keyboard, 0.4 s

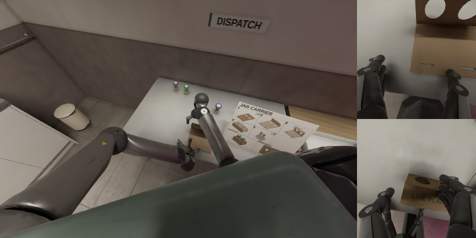R 125 702 451, 1 100 4, 100 -1 2, 97, tips 0 -58 145, 23 56 147, 0 56 147, -23 56 146. L 67 790 307, 10 74 66, 96 10 -25, 126, tips 0 76 145, 23 -74 147, 0 -74 147, -23 -74 147. Base. Head -16 56. Camera 815, 0 83 56, 100 0 0

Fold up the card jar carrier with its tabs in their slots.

R> a4 s11 ring 0 1 1 L> x9
